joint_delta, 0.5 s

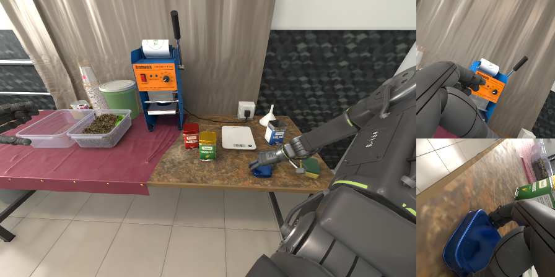R joints 5 119 -63 101 -152 -29 -152, 330 -561 13, 24 -24 -94, 71 71 0, 76, tips 12 -3 104, 20 85 104, 5 85 105, -8 34 49, -18 33 44. L joints 56 17 -18 87 95 -55 28, 588 24 350, -21 -97 -16, -88 25 -39, 81, tips 13 10 103, 18 -89 104, 3 -89 105, -11 -90 102, -24 -88 86. Torso joints 575. Camera 118 -61 514, 61 -55 -57, -67 -74 0

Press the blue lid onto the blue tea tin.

R507571510517551530574485t503545494i499474501m500479499r500501498l500501499
